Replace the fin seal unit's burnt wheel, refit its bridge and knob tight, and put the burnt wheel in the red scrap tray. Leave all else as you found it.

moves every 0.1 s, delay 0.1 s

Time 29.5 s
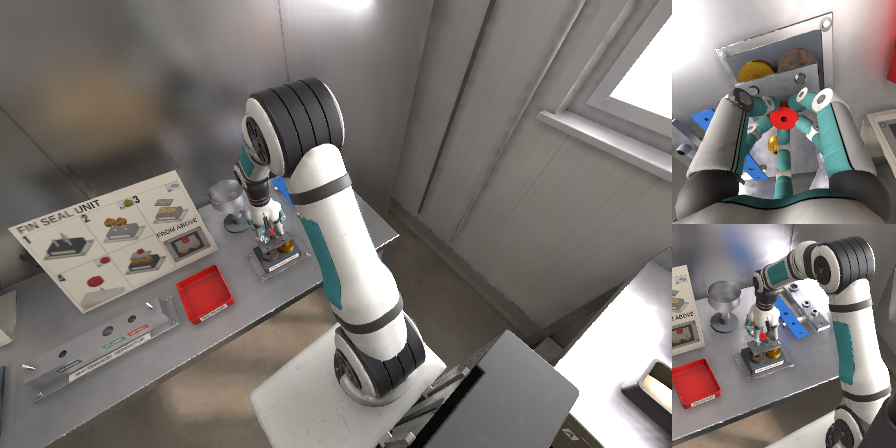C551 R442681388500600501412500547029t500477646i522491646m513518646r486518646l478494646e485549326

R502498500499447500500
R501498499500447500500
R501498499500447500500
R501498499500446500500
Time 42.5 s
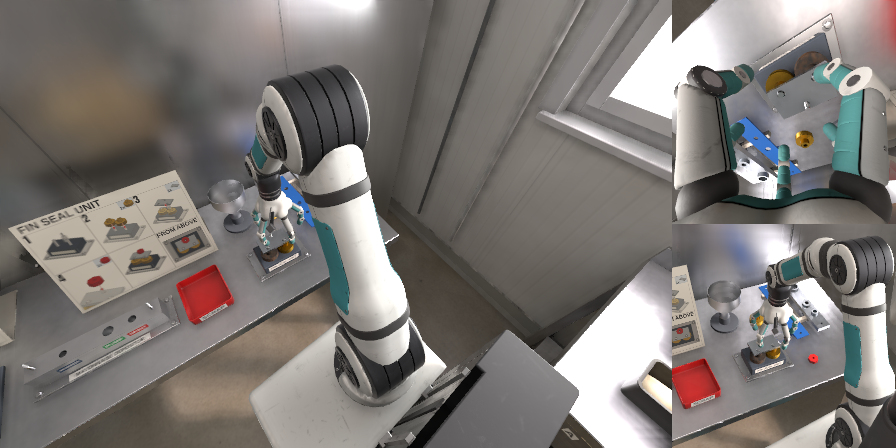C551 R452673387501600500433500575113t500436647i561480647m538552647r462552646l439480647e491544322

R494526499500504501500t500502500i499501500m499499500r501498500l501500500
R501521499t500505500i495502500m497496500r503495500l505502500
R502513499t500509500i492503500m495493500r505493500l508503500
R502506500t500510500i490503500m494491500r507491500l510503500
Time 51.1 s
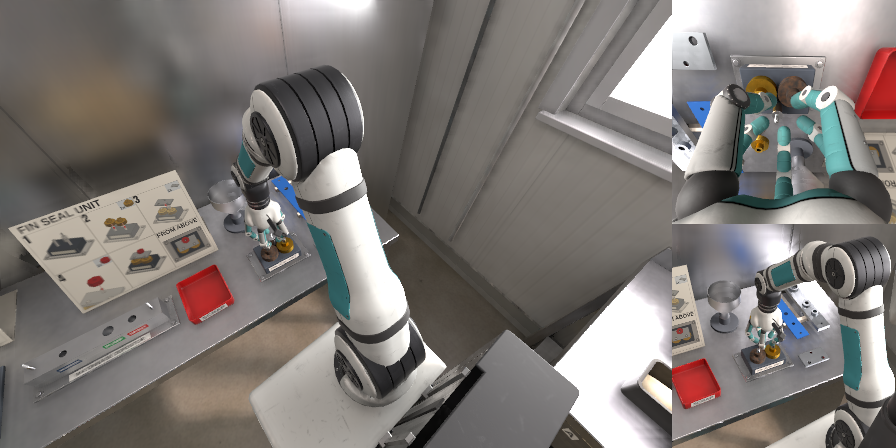C551 R445674379501600500405501532036t500472646i526491645m515520646r485520646l474491646e489543318

R497527498500498501500
R500524499t500502500i498501500m498498500r501498500l503501500
R501518500t500505500i495502500m496495500r504495500l506502500
R502513500t500509500i492503500m494493500r506492500l509503500
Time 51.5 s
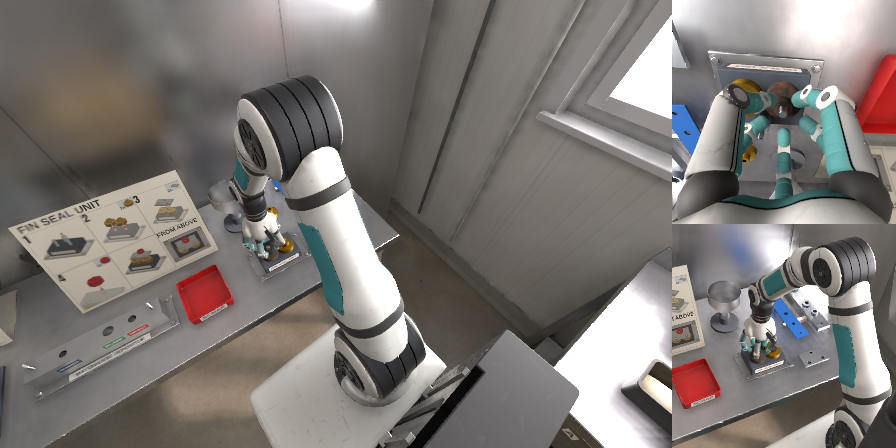C551 R441684377500600500404500526042t500471647i527491647m517523646r483523646l473491647e484547323

Rt500510500i490503500m494491500r506491500l506502500
R502501499t500505500i495502500m497496500r503496500l506502499
Rt500502500i494502500m497496500r503496500l505502500
Rt500500499i494502500m497495500r500499500l506502500
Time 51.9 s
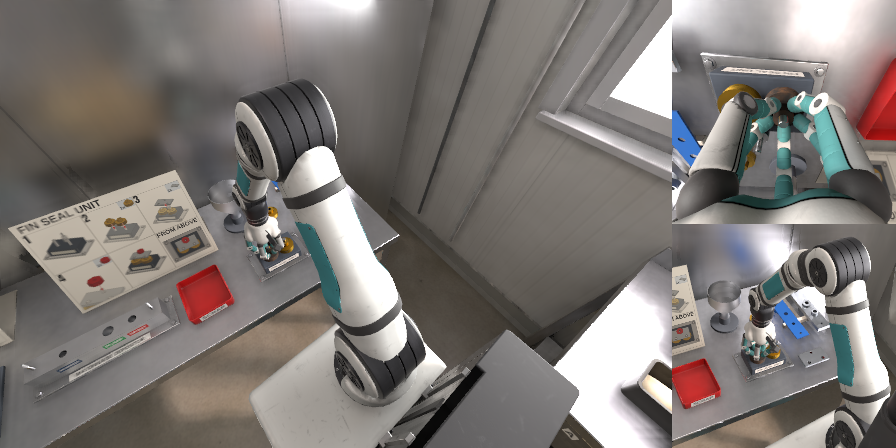C551 R441689377500600500404500527023t500480647i519494647m511515647r489516647l481494647e483549324

Rm499499499r500499499l501500499
Rt500507497i491503495m495493495r506491495l509503495
Rt500516492i480507486m488483487r514481487l521507486
Rt500523486i471510476m482475478r520473477l532510476
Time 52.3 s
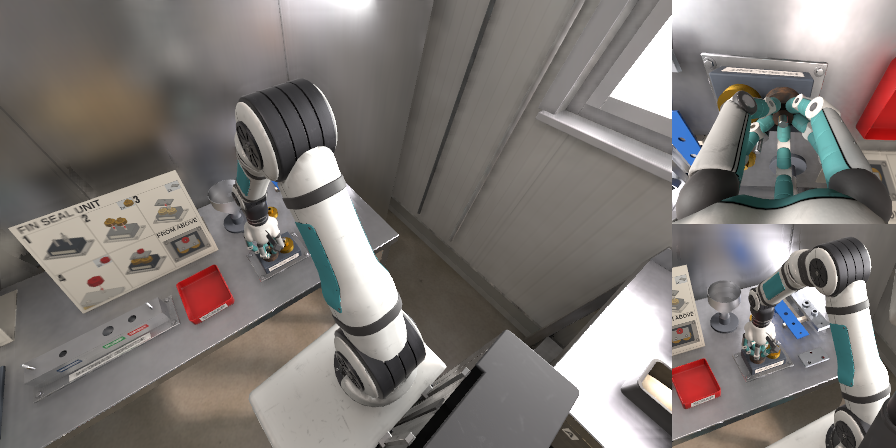C551 R441689377500600500404500527022t500480646i516495648m510515647r488516647l481494648e483549324

Rt500522486i470510476m482474477r519473476l532510475
Rm483475478r518473477l532510476
hold
hold
Rt500521487
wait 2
R501498501
hold
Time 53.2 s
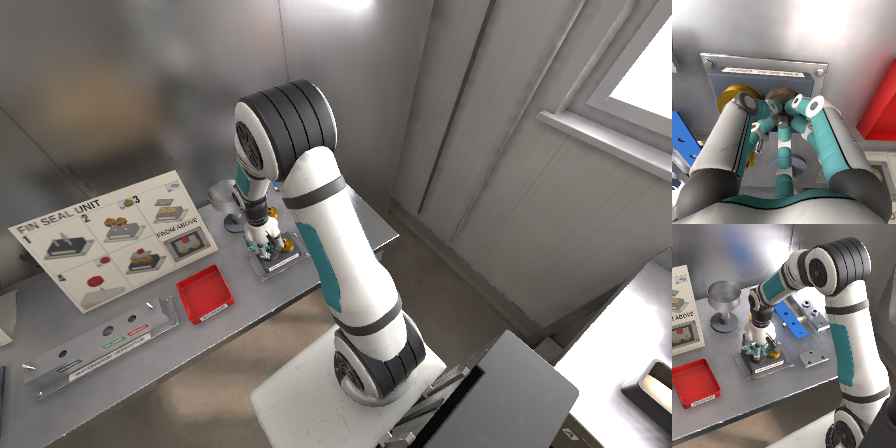C551 R441689377500600500404500527018t500483646i515495646m509513646r490515646l483495646e483549324

Ri472511477r517472477
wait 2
R502492500
R502483500
R502476500
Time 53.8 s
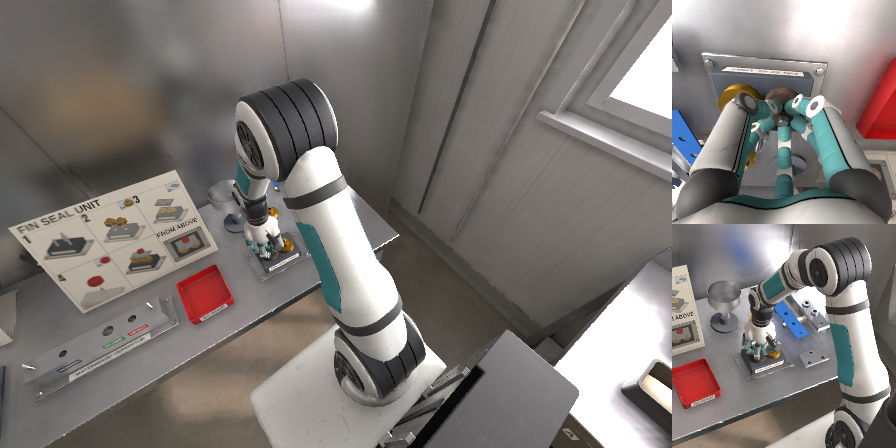C551 R442688377500600500404500527018t500483646i515495646m509513646r490515646l483495646e483549324

R501471500
R499468498m484475479r516472477
R494467495
R482476487
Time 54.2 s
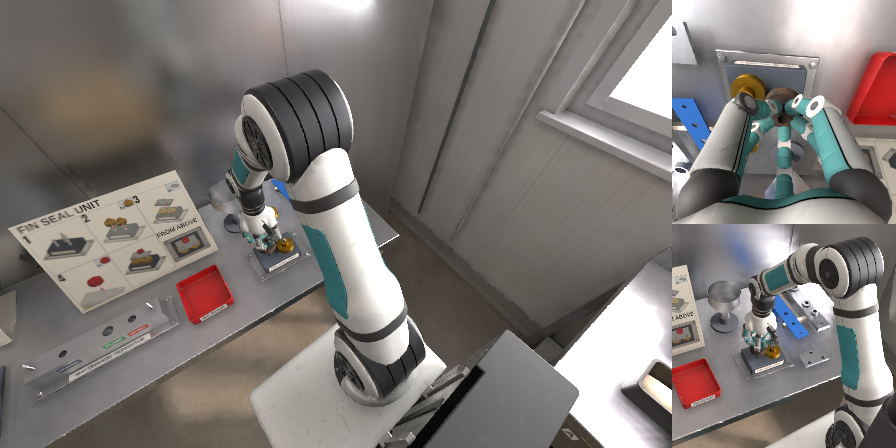C551 R441676376499600500404499527018t500483646i515495646m509513646r490514646l483494646e487544318

R467488477
R458497471
R456499469
R457498469500500500500
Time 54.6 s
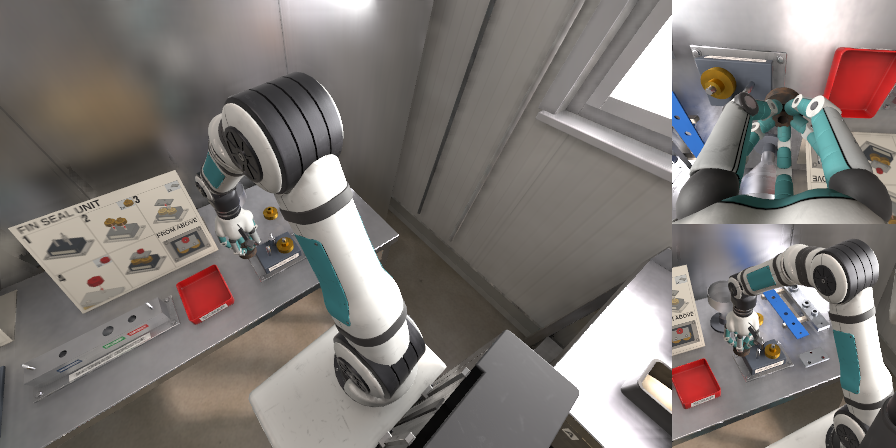C551 R428671368500600500404500527018t500483646i515495646m509513646r490514646l483494646e484543313

R458497470
R458498470
R458500470i472512478r515471477
R463506473
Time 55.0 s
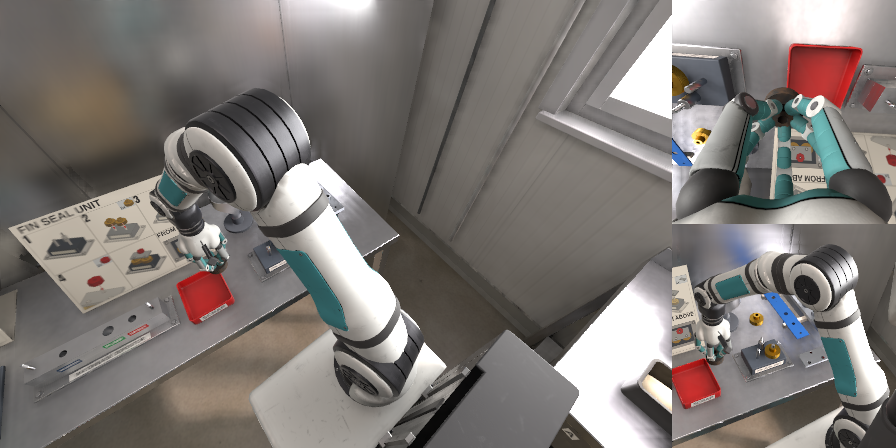C551 R409671355500600500404500527018t500483646i515495646m509513646r490514646l483494646e476545310

R470513479
R481517486
R492516493
R499510498
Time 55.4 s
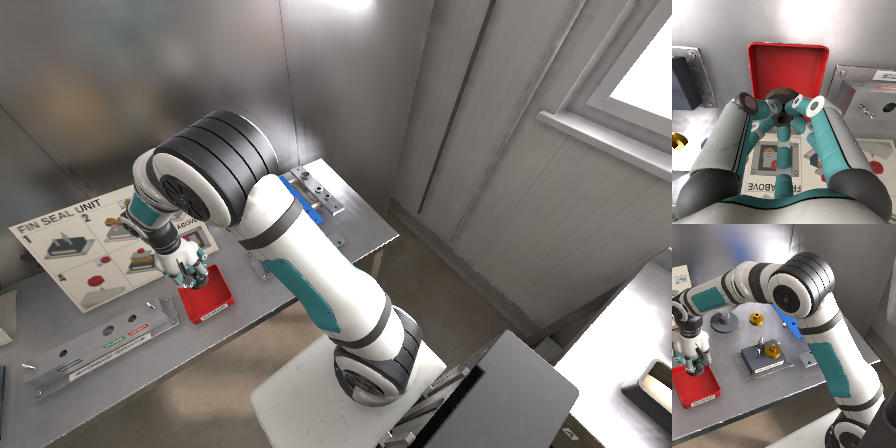C551 R396678345501600500404501527018t500483646i515495646m508513646r489514646l483494647e467550308

hold
hold
R502499500
R501507500
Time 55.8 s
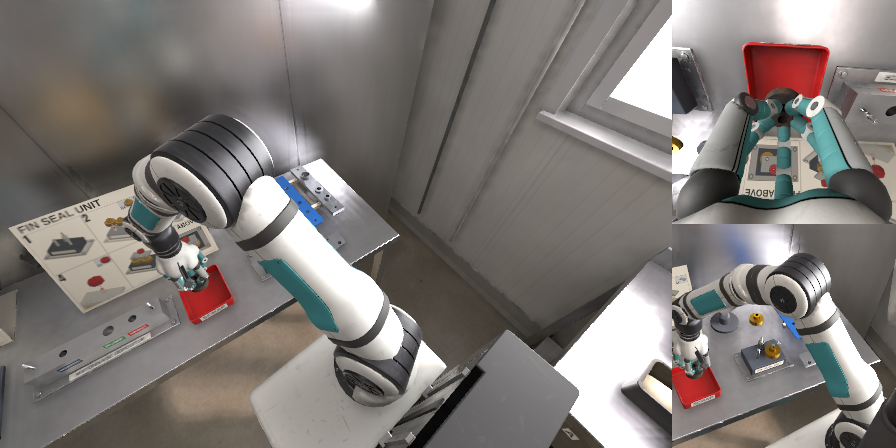C551 R395680345500600500404500527018t500483646i515495646m508513646r489514646l483494647e465552309

R501516500
R500526500
R500531499t499521488m485475480l532511476
R500527499
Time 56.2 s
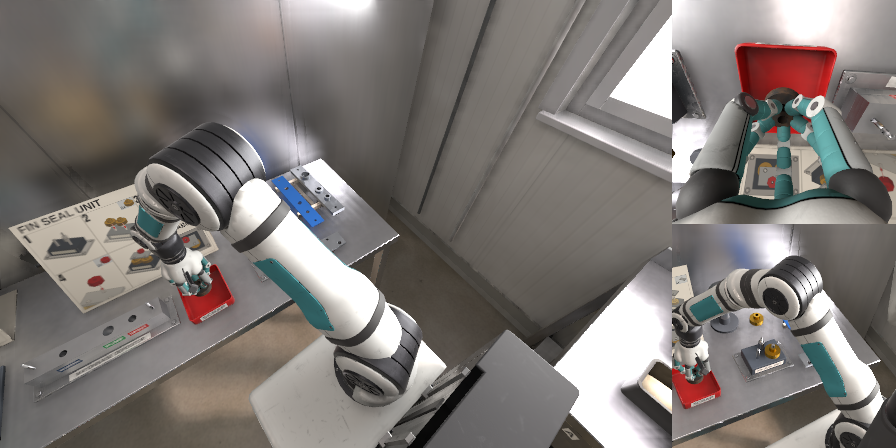C551 R395690345500600500404500527018t500483646i515495646m508513646r489514646l483494647e462555311

R501520500t499516491i478509484m489480486r513478484l525509483
R502513500t500506497i492503495m496493496r504492495l509503495
R502509500t500500499i501500500m500501500r499500500l500499500
R502503500t500499500
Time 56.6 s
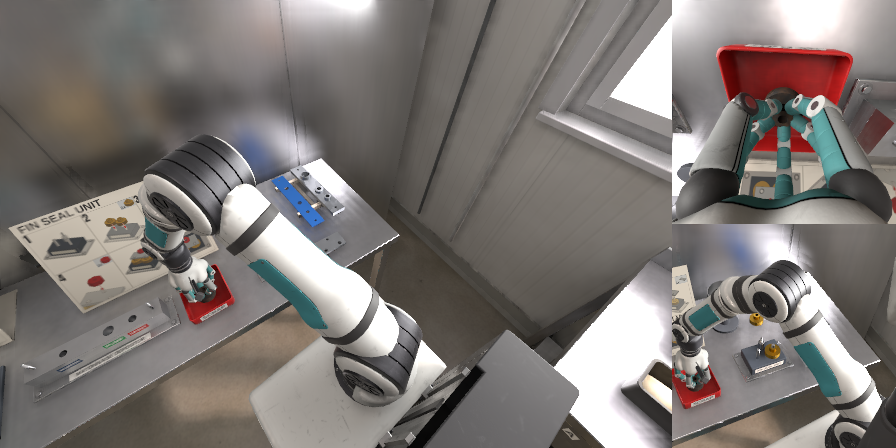C551 R395699345500600500404500527020t500482646i516495646m509514646r489515647l482494647e457561313

Rm500500499r500500499l500500499
Rt500500499i500500499m500500499r500500499l500500499
Rt500498499i502499499m501502499r499502499l498499499
Rt500493500i508497500m505506500r495505500l494498500
Rt500489500i511496500m508509500r493508500l491497500
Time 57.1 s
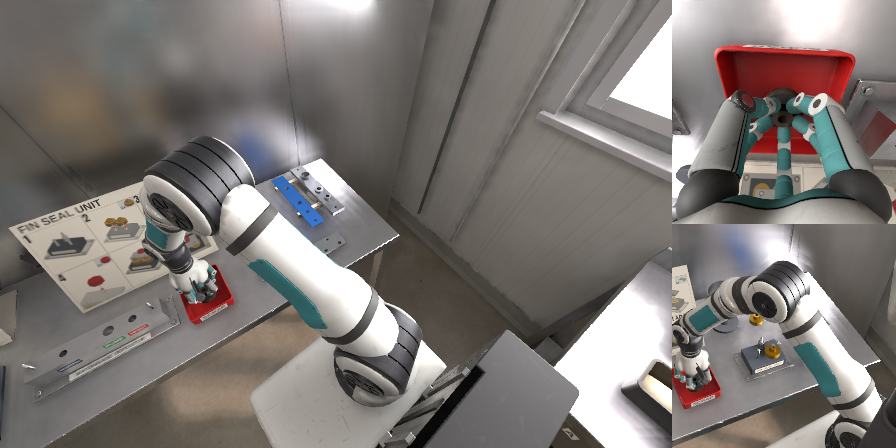C551 R395699345500600500404500527025t500479646i518494646m510516646r488517646l480493646e457561313

Rt500492501i509497501m506507501r495506500l493498500
Rt500497500m504503501r498503500
R501497499l499500500
R501490499t500501500
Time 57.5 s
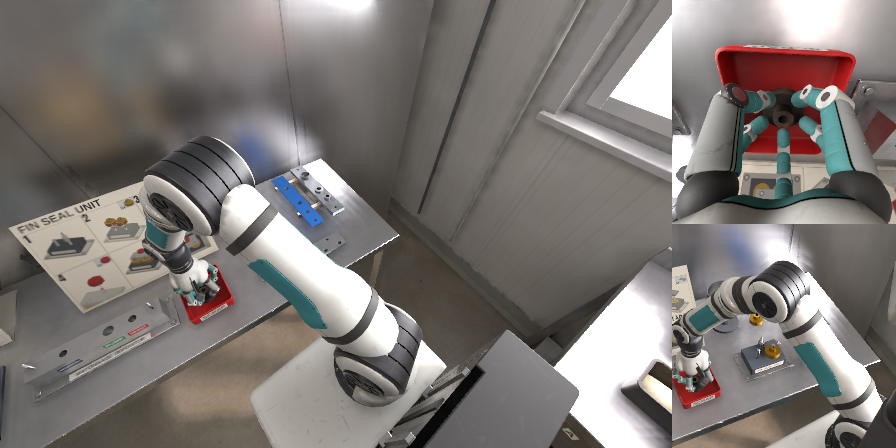C551 R395699345500600500404500527043t500470646i528491647m517523646r482523646l472491646e457561313

R502480500
R503466501500499500500
R505457504500498500500t500497500i502500500m501502500r499502500l498499500
R514456512500495500500t500496500i504499500m502504500r498503500l496499500
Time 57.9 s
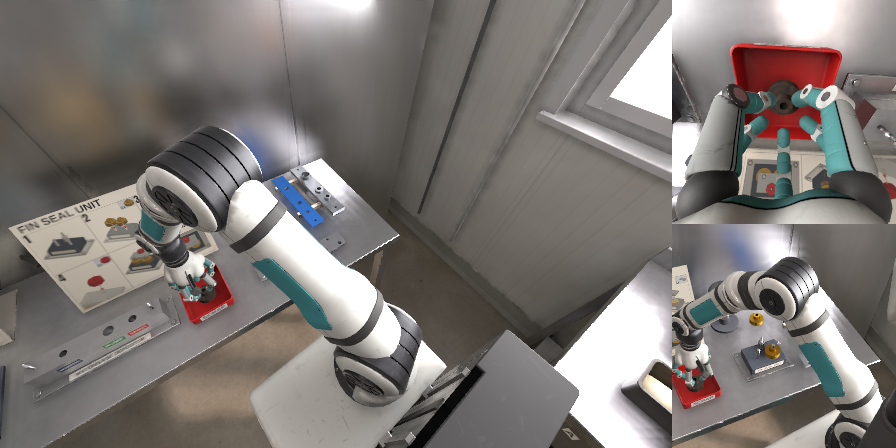C551 R395691345500600500403500526042t500471646i528491647m517523647r483523646l472491646e460557311

R524462521500493500500m502503500
R533476530500492500500
R538489535500492500500i501500500
R540497536500492499500
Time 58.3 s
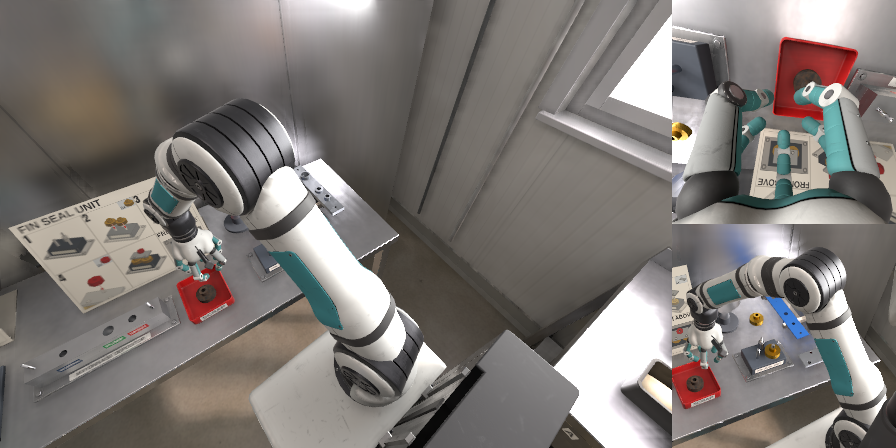C551 R404676353499600500401499517049t500467646i531490647m519526647r481526646l469490646e471549311

R540499536500492499500
R541499536500492500500
R541499537500492500500
R541499537500492500500
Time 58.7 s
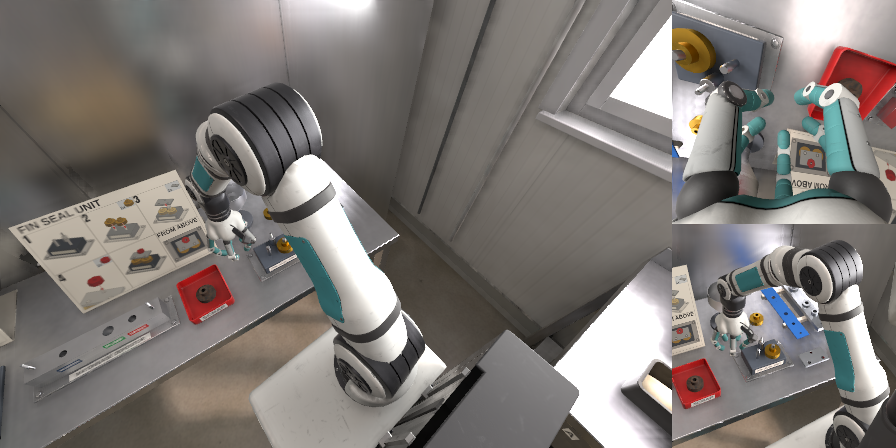C551 R423675371499600500400499503050t500467646i532490647m519526647r481526646l468490646e479547317

R540500537501492500500
R537499539501491499500
R533499542501491499500
R525499546500492500500
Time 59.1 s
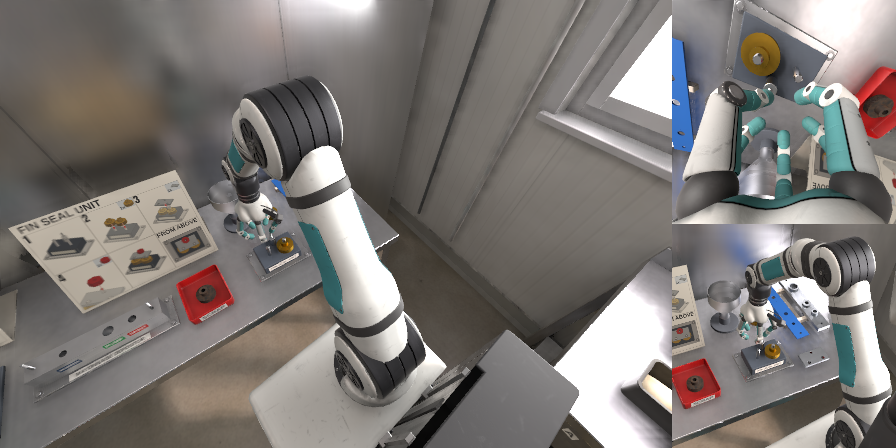C551 R438675388500600500400500490050t500467646i532490647m519526647r481526646l468490646e484547323

R516500549500492500500
R504499551501492500500
R492499551501492500500
R483501549501492500500
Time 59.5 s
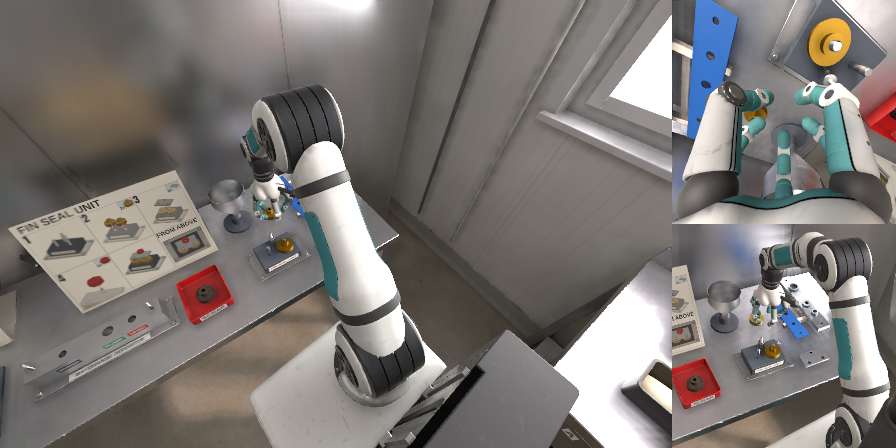C551 R442675410499600499402499478050t500467646i532490647m519526647r481526646l468490646e485555334

R479504546501493500500
R480511538501494500500
R485517529501496500500
R492518516
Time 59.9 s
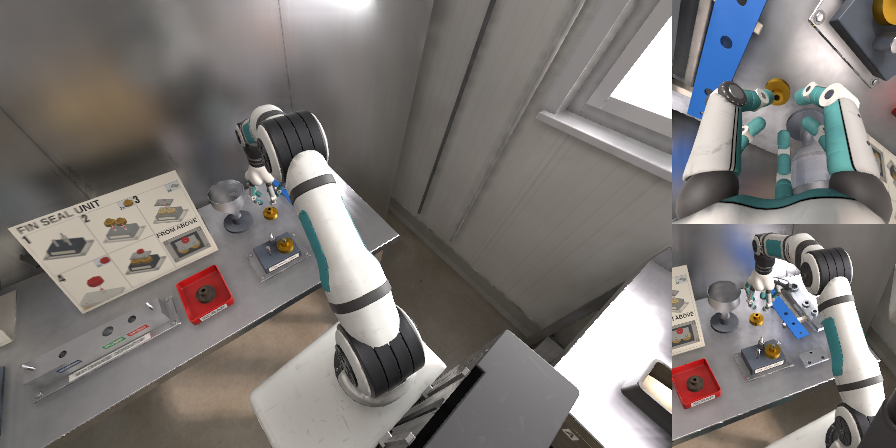C551 R435678426500600499405500469050t500467646i532490647m519526647r481526646l468490647e480570346

R497514506
R500507501
hold
R501499499
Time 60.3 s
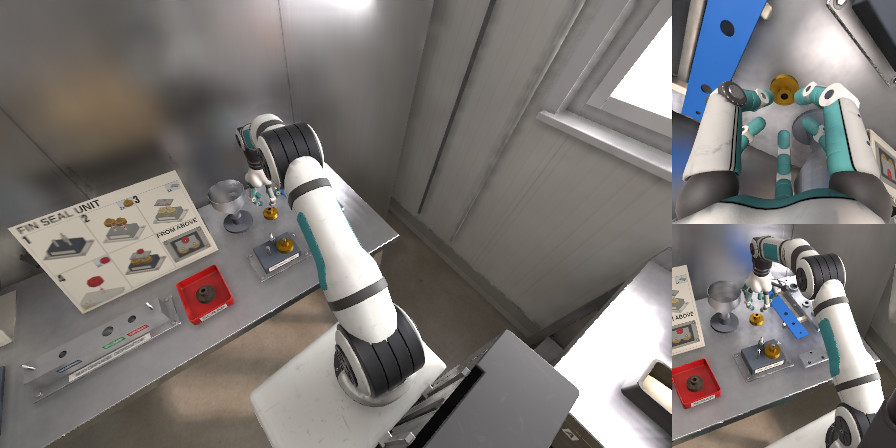C551 R432684431500600500405500468050t500467646i532490647m519526647r481526646l468490647e477578350

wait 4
R501500498
hold
R500499499
hold
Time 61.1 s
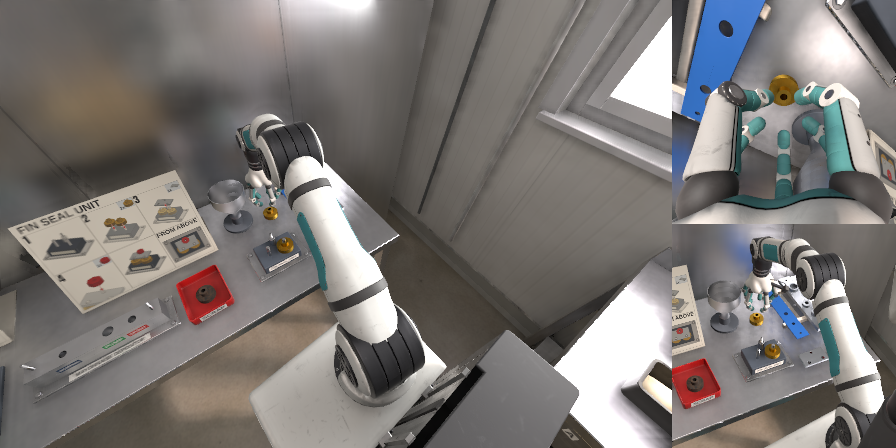C551 R432684431500600500405500468050t500467646i532490647m519526647r481526646l468490647e477577350

Ri499500500m499500500
R501504500t500503500i496501500m498497500r502497500l503501500
R501511500t500503499i495501498m497496498r503497498l504501498
R500519500t500510496i485505493m491487493r509488494l515505494
R499524500t500501500i499500500m499499500r501499500l502500500
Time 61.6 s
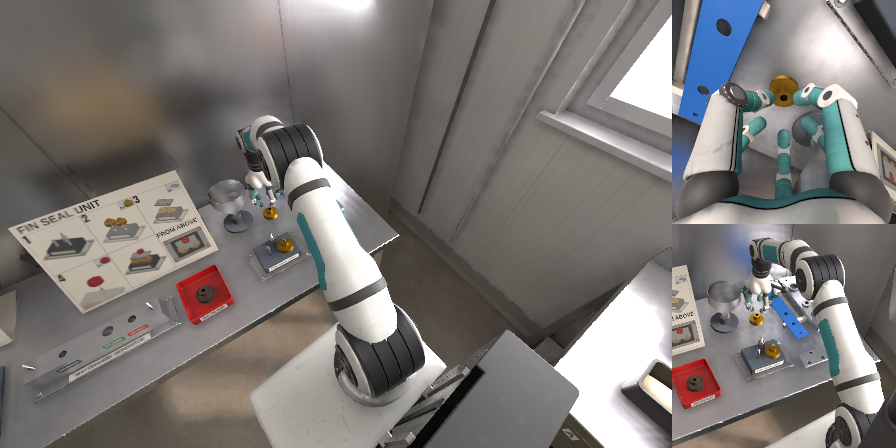C551 R432687431500600500405500468045t500469646i529491647m518524646r482525646l470490646e477579351

R500525500t500503499i495502499m497496499r503496499l505501499
R501521500t500508497i489504495m493490495r507491495l511503495
R501515499t500499502i502500502m501501502r499501502l499500502
R501510499t500500502i501499503m501501503r499501503l499500503
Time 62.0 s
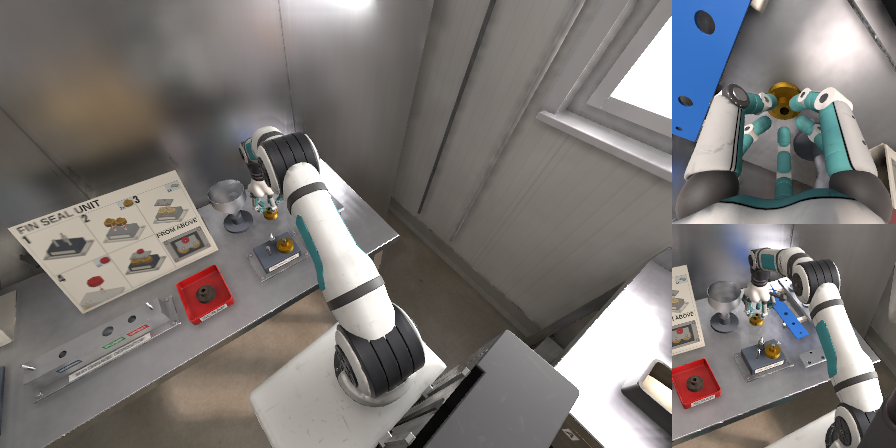C551 R432697431500600500405500468030t500475644i520493643m513517643r487518643l479493643e476585353

R501506499t500501504i502499505m501502505r499501505l499500505
Rt500508501i499500502m499499502r504495502l503501502
Rt500504500i496501500m497497500r502497500
Rt500505500i495502500m497495500r503496500l505502500
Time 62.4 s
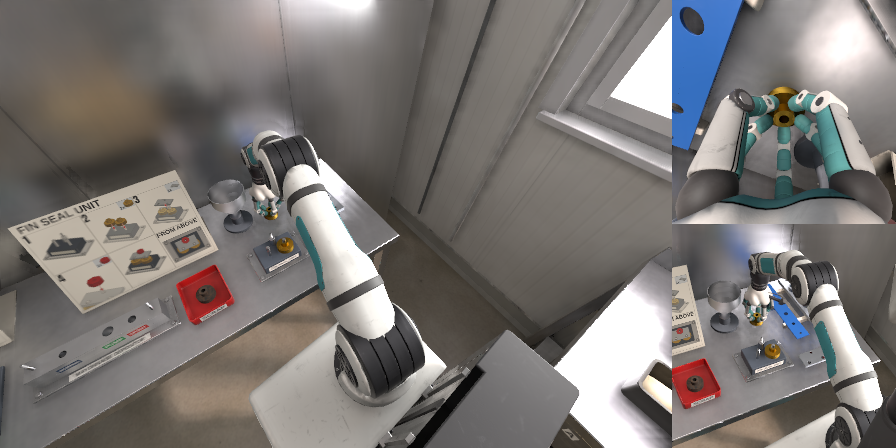C551 R432701431500600500405500468027t500478647i521493647m512517647r488517647l480493647e475586354

Rt500501500i495502500m497496500r501499500l505502500
Ri499500500m500499500l506502500
Rt500507496i491503495m495492495r506492495l509503495
Rt500516491i480507487m487482487r513482487l520507487
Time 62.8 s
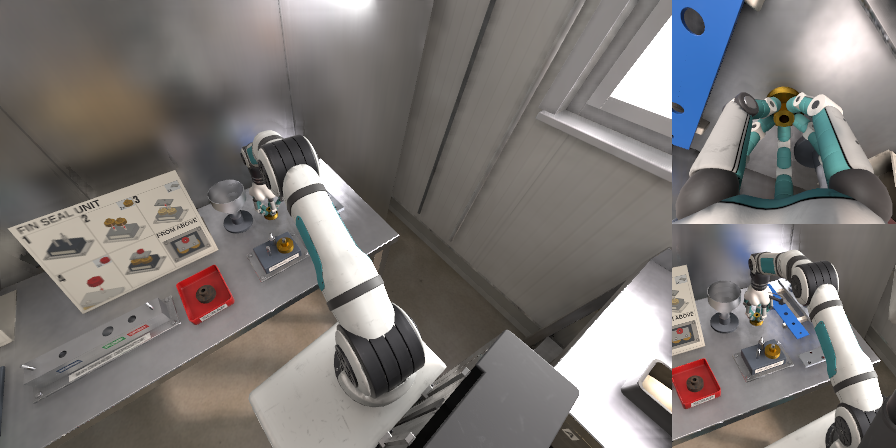C551 R432700431500600500405500468023t500480648i518494648m511515648r489516648l483494648e475586354

Rt500518490i476508484m485479484r515479484l523508483
Rr513480485
Ri478508486l522507485
hold
Rm487480485
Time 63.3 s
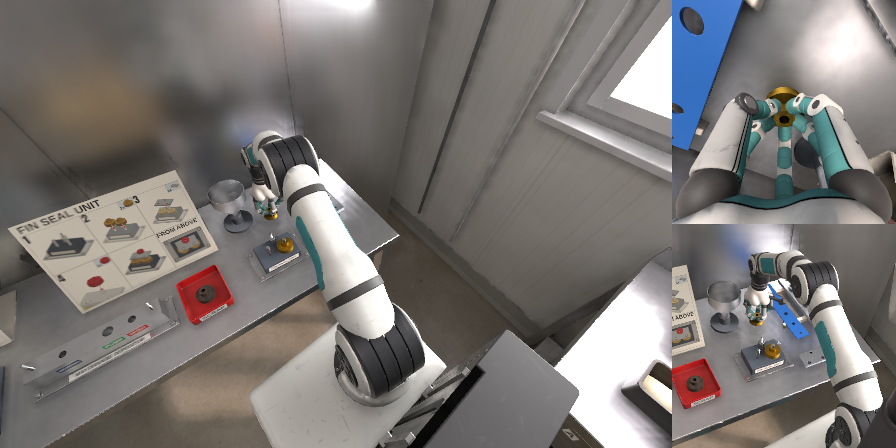C551 R432701431500600500405500468019t500482646i517494646m510514647r491514646l484495647e475586354

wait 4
R500497500
hold
hold
R501498499
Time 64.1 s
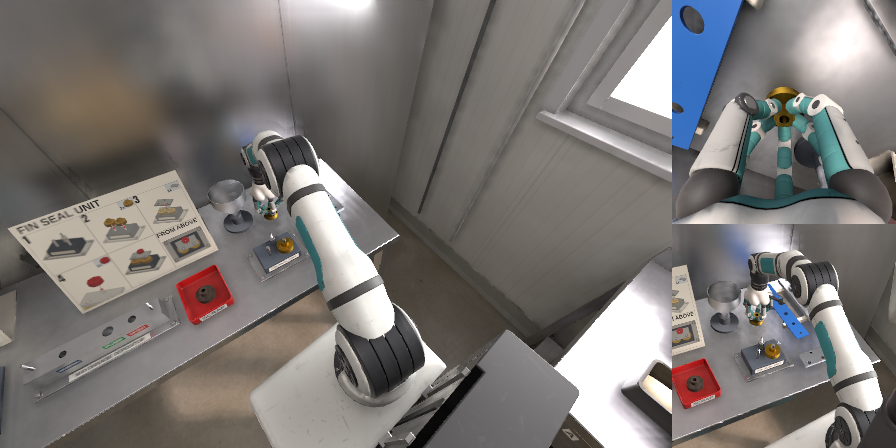C551 R432700431500600500405500468019t500482646i517494646m510514647r491514646l484495647e475586354

hold
R501492499
R501484499
R501471500500502500500
R501459499500507500500t500517490i477508485m487478484r512479485l523508484
